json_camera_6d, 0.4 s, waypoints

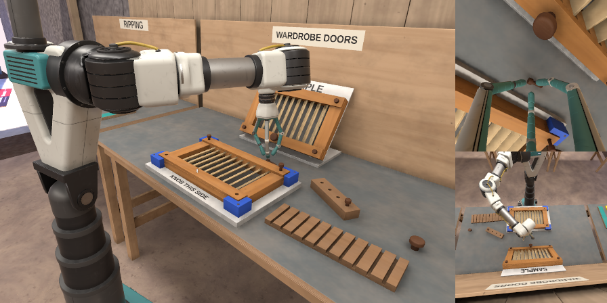R 158 8 1181, 7 93 36, 76 18 -62, 26, tips 0 -20 199, 17 9 200, -17 10 199. Base. Camera 549, 0 -91 -42
{"arm": {"position": [0.158, 0.008, 1.181], "rotation": [0.643, -0.317, 0.697, 0.763, 0.181, -0.621], "gripper": 0.026, "thumb": [0.000, -0.020, 0.199], "index": [0.017, 0.009, 0.200], "middle": [-0.017, 0.010, 0.199]}, "base": [0.000, 0.000, 0.000]}

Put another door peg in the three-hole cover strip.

{"arm": {"position": [0.160, 0.034, 1.194], "rotation": [0.656, -0.316, 0.686, 0.752, 0.191, -0.631], "gripper": 0.026, "thumb": [0.000, -0.020, 0.199], "index": [0.017, 0.009, 0.200], "middle": [-0.017, 0.010, 0.199]}, "base": [0.000, 0.000, 0.000]}
